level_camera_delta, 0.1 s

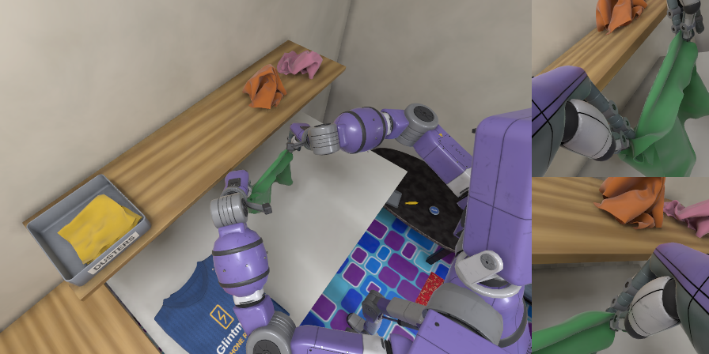R 82 709 586, -19 98 8, -13 -10 99, 0, tips 14 43 124, 22 51 126, 3 50 127, -13 46 122. L -55 719 427, 12 97 23, 12 21 -97, 0, tips 14 -47 123, 23 -53 127, 4 -46 123, -13 -47 122. Base. Camera 1826, 0 83 56, 100 0 0

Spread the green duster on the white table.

R500500501500500500501t507541473i495471484m503484490 L500500500500500500500t507463475i494531484m501509494r500500500
